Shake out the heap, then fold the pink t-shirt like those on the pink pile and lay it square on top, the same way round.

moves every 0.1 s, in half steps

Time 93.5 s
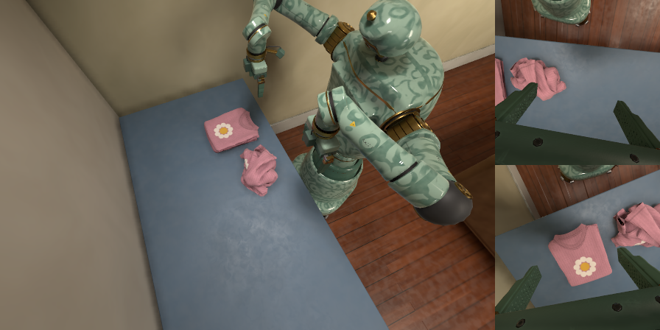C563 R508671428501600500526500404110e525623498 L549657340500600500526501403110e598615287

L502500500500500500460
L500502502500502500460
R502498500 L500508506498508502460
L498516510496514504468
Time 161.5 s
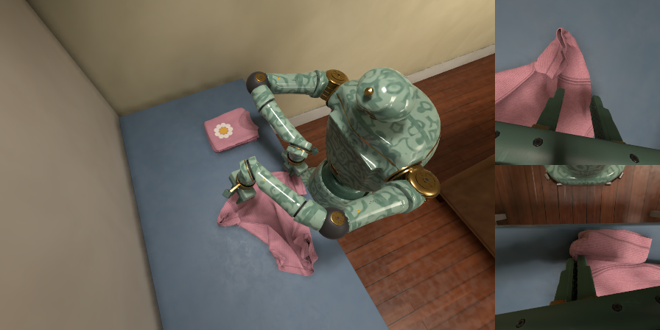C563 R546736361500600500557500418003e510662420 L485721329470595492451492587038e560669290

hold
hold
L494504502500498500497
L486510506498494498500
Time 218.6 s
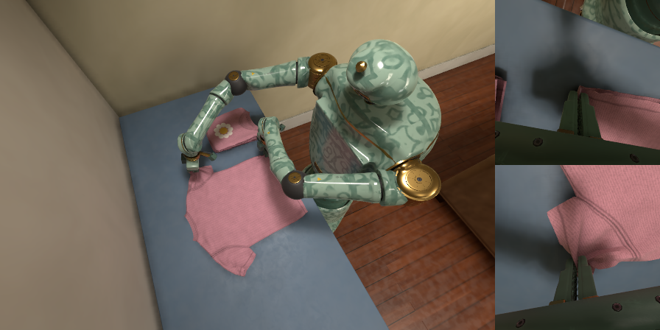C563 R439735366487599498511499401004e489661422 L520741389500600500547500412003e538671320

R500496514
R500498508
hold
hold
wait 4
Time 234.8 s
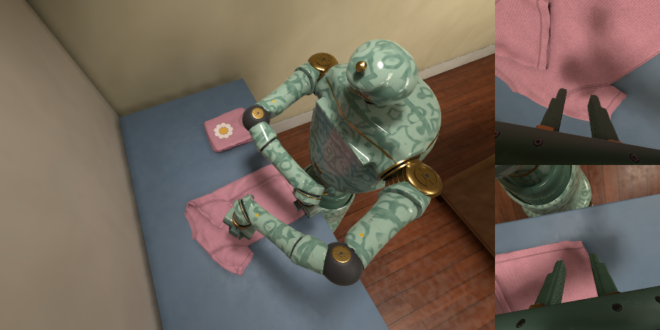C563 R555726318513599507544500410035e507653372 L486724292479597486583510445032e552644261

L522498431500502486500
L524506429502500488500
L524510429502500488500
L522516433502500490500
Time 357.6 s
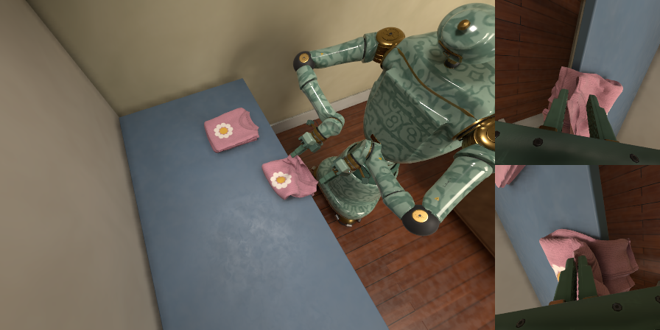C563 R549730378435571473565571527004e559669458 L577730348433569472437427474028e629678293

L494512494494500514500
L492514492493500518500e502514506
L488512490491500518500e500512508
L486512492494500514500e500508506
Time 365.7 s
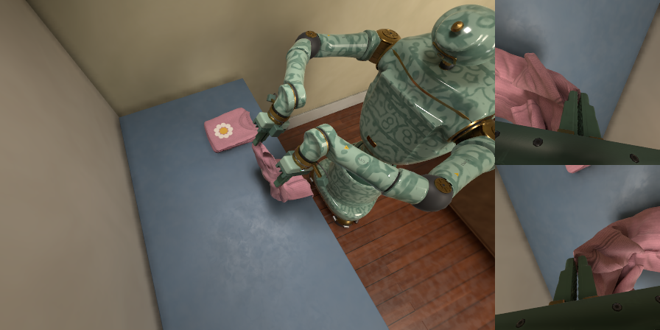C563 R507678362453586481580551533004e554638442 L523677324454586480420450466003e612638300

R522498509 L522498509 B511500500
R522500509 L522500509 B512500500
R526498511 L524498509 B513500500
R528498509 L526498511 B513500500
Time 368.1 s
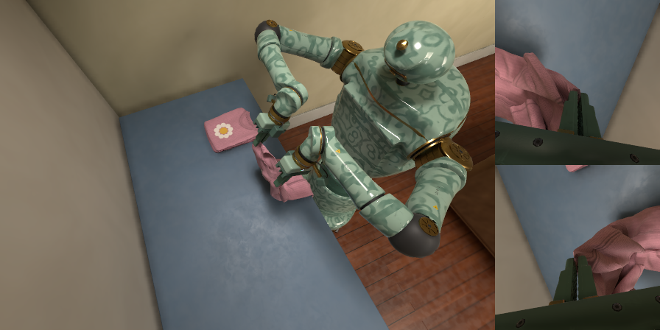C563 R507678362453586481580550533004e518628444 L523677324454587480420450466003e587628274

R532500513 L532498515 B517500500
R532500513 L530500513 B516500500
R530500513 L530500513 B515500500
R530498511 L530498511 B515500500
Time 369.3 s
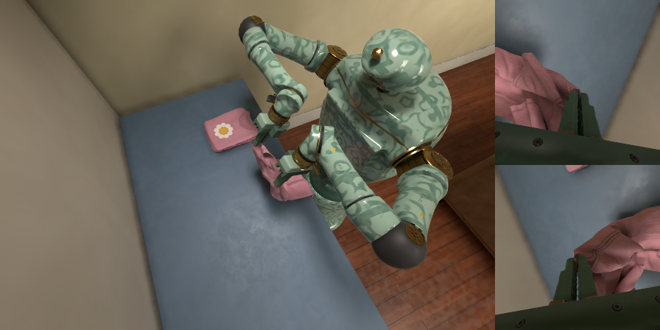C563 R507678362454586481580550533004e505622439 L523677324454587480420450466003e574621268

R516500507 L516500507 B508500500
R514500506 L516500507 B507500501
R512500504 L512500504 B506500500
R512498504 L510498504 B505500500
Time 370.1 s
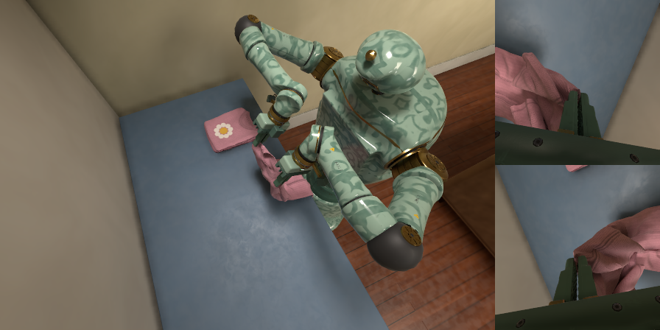C563 R507678362454586481580550533004e501620437 L523677324454587480420450466003e571619267

hold
hold
R494504498 L494500498
R486510496500500498500 L486504496500500498500
R476516491502500496500 L476508491502500496500
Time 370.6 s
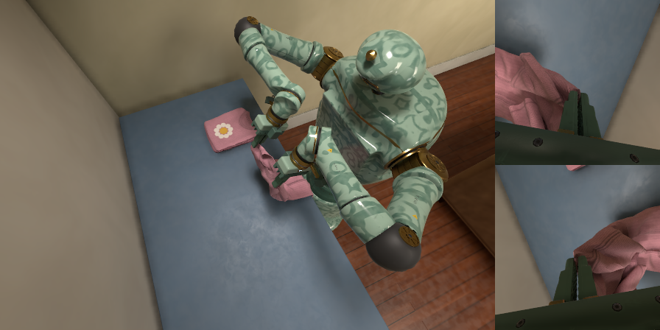C563 R505679361455587481580549533004e501621437 L521678324455587480420451466003e570620267

R468520489502500494500 L468510489502500494500
R462526487502500494500 L464512487504500494500
R460530487502500494500 L460516487504500494500
R460532487502500494500 L458518487502502494500
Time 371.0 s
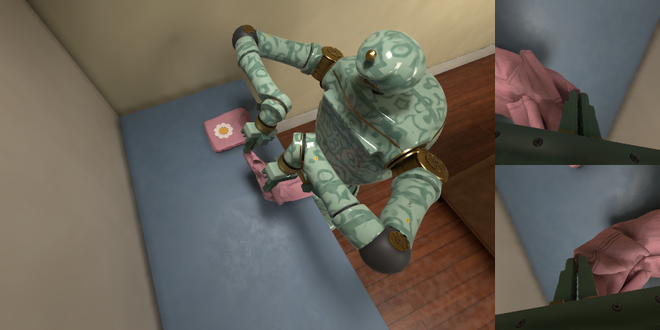C563 R497685358459589483582545535004e499628437 L513681321459590483417456465003e568625266

R460532487502500492500 L460518487502502494500
R460532487502500494500 L462520489502500494500
R462532487502500494500 L462520489504500494500
R464532487502500494500 L462522487504500494500
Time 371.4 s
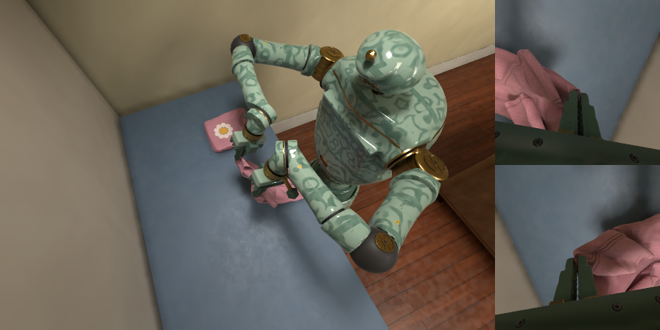C563 R489692355463592485585540535004e497635435 L505685318464592485415461465003e565630266

R464534487502500494500 L462522487502500494500
R464536485502500494500 L464524487502500494500
R464536487502500494500 L466524489502502494500
R466538487502500494500 L466528489504500494500
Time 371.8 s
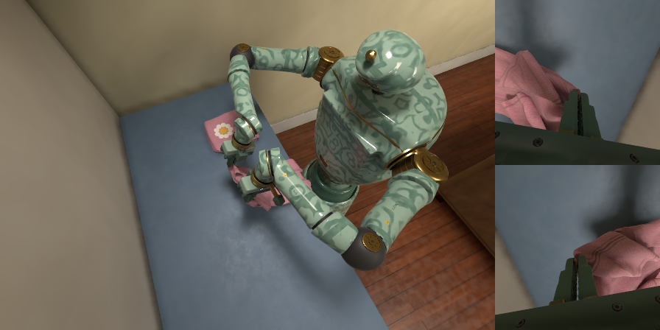C563 R482700352468594487587535536004e496641432 L497691316468594487413466464003e562636268

R468540485502500492500 L466530489504500494500
R466540487502500494500 L466532489502500494500
R466540487502500494500 L468532489502500494500
R468540487502500494500 L470534489502500492500
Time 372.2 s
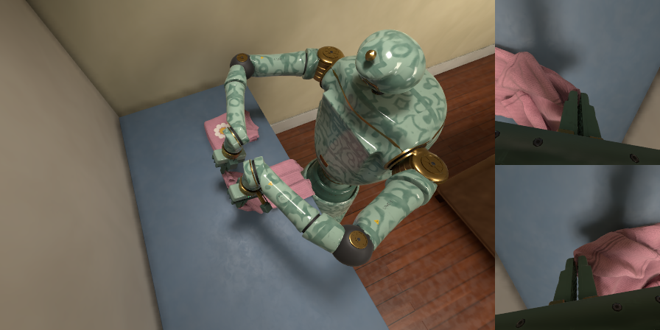C563 R475709349473596489588529537004e495648428 L490698313473596489412471463003e559642270

R470540487502500494500 L470534489502500494500
R472540489502500494500 L470538489502500494500
R472538491502500494500 L472538489504500494500
R472536489502500494500 L474538489504500494500
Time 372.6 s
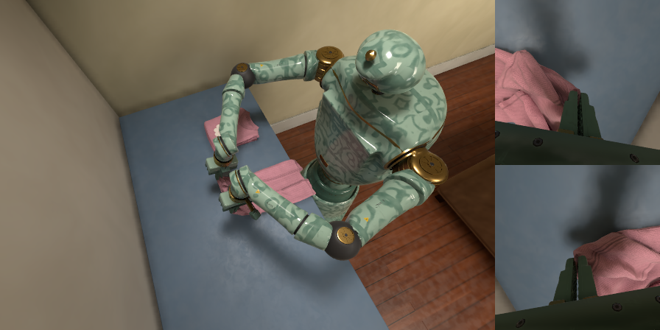C563 R468717347478597491590524537004e496654423 L483706311478597491410477463003e556648274

R472536489502500494500 L474540489502500494500
R476536491502500494500 L476544487502500494500
R476534491502500494500 L476546489502500494500
R476532493502500494500 L478546489502500494500
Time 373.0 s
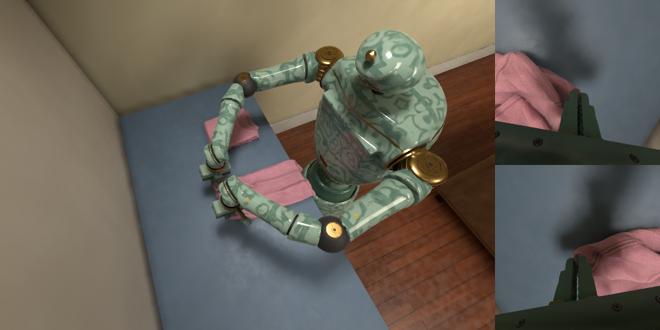C563 R463725345483598493591518538004e497659417 L478715309483598493409482463003e553654279

R476532493502500496500 L480548489502500494500
R478532493502500496500 L480548489502500494500
R480530493502500494500 L482548491502500494500
R482528493502500492500 L484548493504500492500
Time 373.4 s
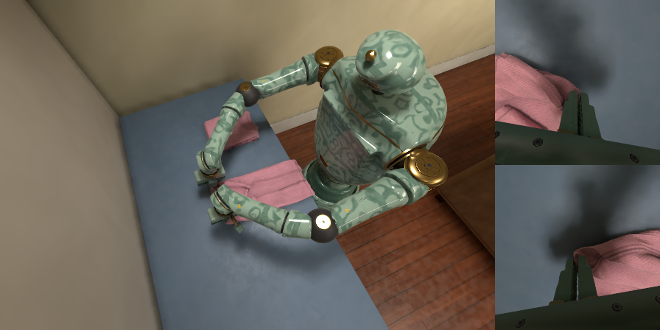C563 R458732343488599495591513538005e499663410 L474726306488599495408487462003e550661286

R486528496504500490500 L486550494504500490500
R488526496504500490500 L488546494504500490500
R490522496504502492500 L490542496502500492500
R494516498502500494500 L492530498502500494500
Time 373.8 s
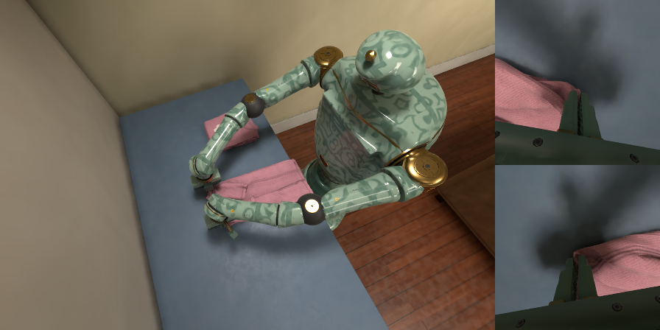C563 R456737342495600498592505538005e504667399 L471736305495600498408495462003e546666299

R498510500502500496500 L498522500502500496500
R498504500 L502510502500500498500e490502558
Le495502534
hold
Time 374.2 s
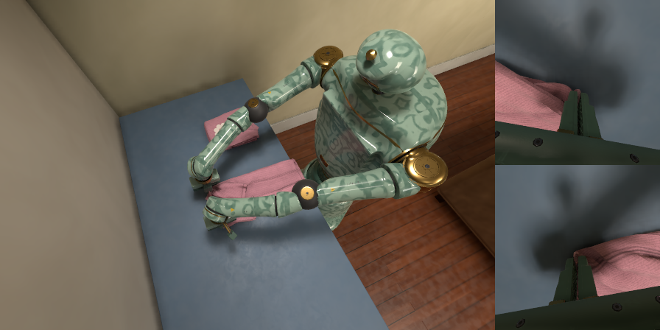C563 R456738342497600499592504538005e507667394 L471738305497600499408496462003e544667311

hold
hold
hold
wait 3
R500500500498500502517 L498500498500498504519e503508474
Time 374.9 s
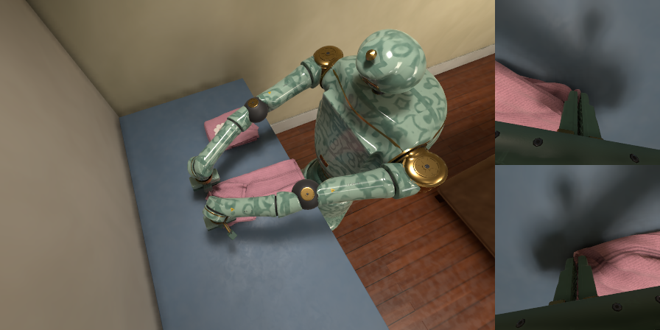C563 R456738342496600499592504538005e507667394 L471738305497600498408496462003e544667311

R496500500498500506500 L494500496498498508500e512516446
R492500498496500512500 L492500494494500512500
R490500494493500516500 L490500494493500516500
R486498494491500520500 L486498494493500520500
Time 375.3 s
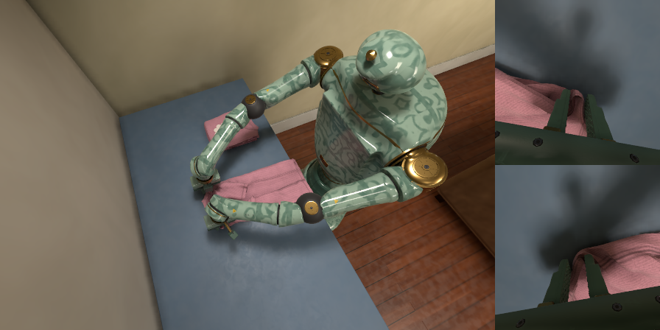C563 R454739342489599496592512538022e504668399 L469738304489599495408488462022e547670300

R482498491489500522500 L482498493491500522500
R478494491491500522500 L480496491491500520500
R478492493491500518500 L480492491493500518500
R484480493494500514500 L484480493495500516500
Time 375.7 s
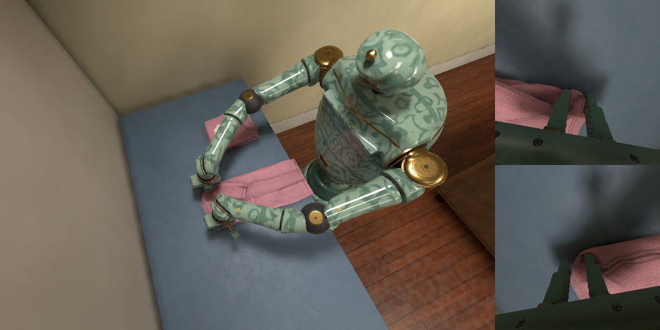C563 R450738340475596490589527537022e502668405 L465737302475596489411473463022e549672293

R492466496496500510500 L492468496496500512500
R506446502498500506500 L506448502
R520438509498500502505 L518438507500500502506
R520454509498506500500 L520452505502496500500
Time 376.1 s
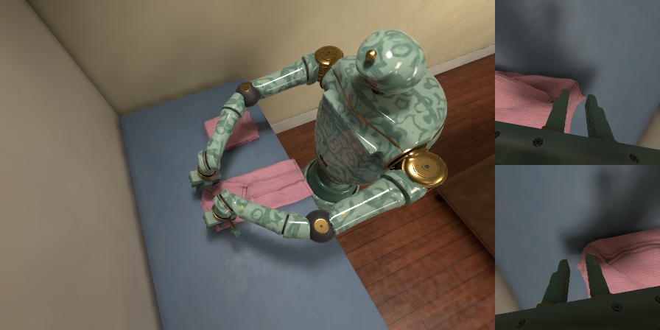C563 R450728340470595487587533536027e499663411 L466728303470594488413467463028e551669286

R514478504498512498500 L518478499506492500500
R512488500496518494500 L518490495510486498500
R516486501494524494500e496484500 L524490491514480498500
R520484501494530492500 L528486493516476501500
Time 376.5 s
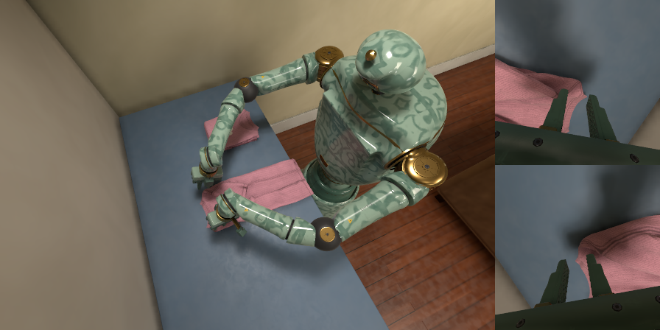C563 R453725340471595488592531524027e498660413 L470724302471595491417470453028e554668281

R522484503494534492500 L532486491518474501500
R524486501492536492500 L532488491518472501500
R522486501492536492500 L530488491520472501500
R522486501492534492500 L528490493520474501500
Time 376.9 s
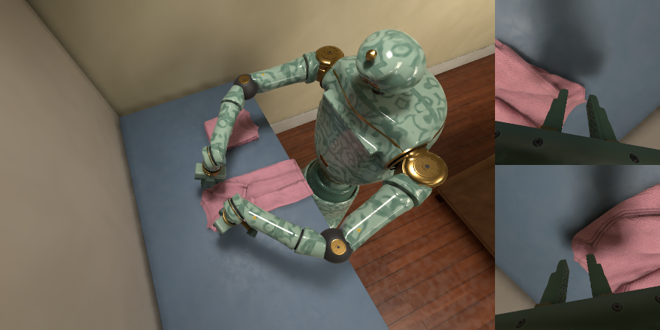C563 R457722341474596490597526498027e498657413 L476722300471596498428477434028e559668273

R524486501492534492500 L528490493518474501500
R524490501492536492500 L528492495518474499500
R522492501492536492500 L528492497518472499500
R522492499492534492500 L526494497520472501500
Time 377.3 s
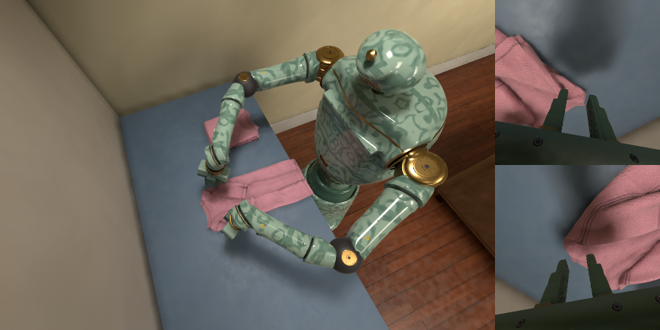C563 R462720341477597491594520473027e497655414 L482720299471596505443487419028e565668267

R522492499492534492500 L526494499520474501500
R524494499494534492500 L524496501518474501500
R524498499494536492500 L524498503518474499500
R524500499494536494500 L524498505518474495500
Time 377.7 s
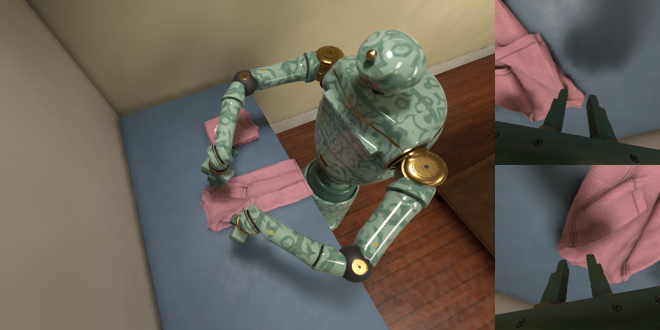C563 R467719340480598492585513449027e497654414 L487719298469594512460498409028e570669262

R524500499494536494500e500486498 L524498505518476493500
R524500499496536494500 L524500505518478491500
R522500499496536494500 L524502507518478489500
R524502499496534494500 L524502507518478487500
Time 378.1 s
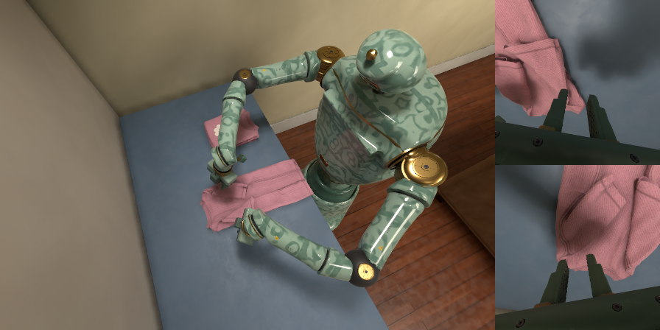C563 R471719340483598494569508428027e497651413 L491720300473594520476513404028e573669260

R524502499496534494500 L524502507516478487500
R524502497498536494500 L524504507516478489500
R526504497498536492500 L524506507518478489500
R524504497496536494500 L522504505518478489500
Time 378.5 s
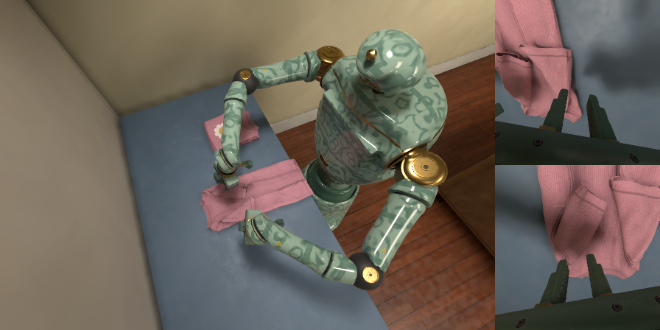C563 R476720340486599496549504413027e498650412 L496721301477593528493527404028e576670258

R524506497496536494500 L520504507518478489500
R526508497496536494500 L520506509518478489500
R526510495496536494500 L522508507518476489500
R526510495496536494500 L520508507516478489500
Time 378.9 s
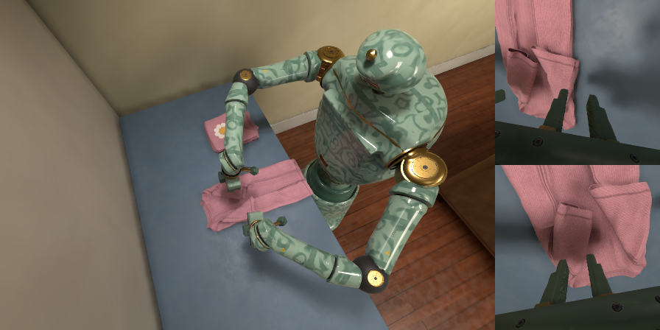C563 R481722339489599497524500403027e498650410 L500722302479591536512539409028e580671256

R524510495496534494500 L520508507516478489500
R522510497498532494500 L518508507516480489500
R522510497498530494500 L516508507516482491500
R518508497498524496500 L512508506512486492500
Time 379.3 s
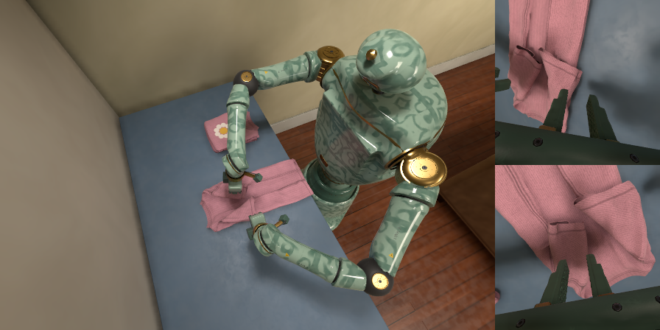C563 R486724338493600498500498400027e499650409 L504724303481588544528548417028e583673255

R512506496498516498500 L508506504508490494500
R506502498498508498500 L504502504504494496500
hold
hold
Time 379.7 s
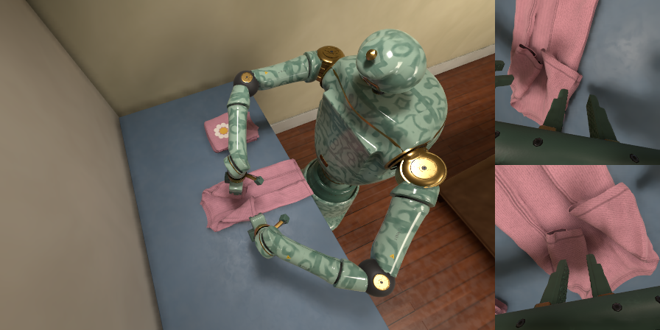C563 R488725337494600497492497400027e499650408 L505725304481587546534550420028e584674254

hold
R508506496
R516514493500498500500
R522524489502496500500
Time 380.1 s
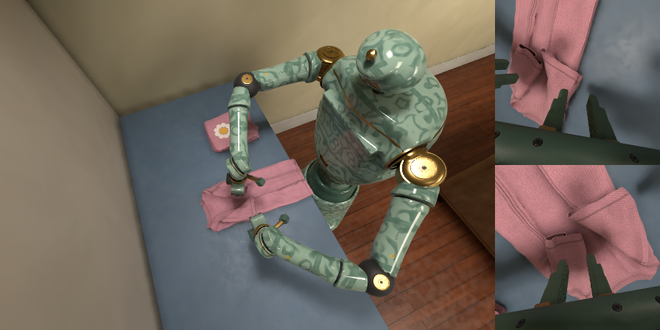C563 R490727336494600497493497400027e499651408 L505725304481587546534550420028e584674254

R522528489502496498500
R516532491
R510534494500498500500
R506536498500498500500
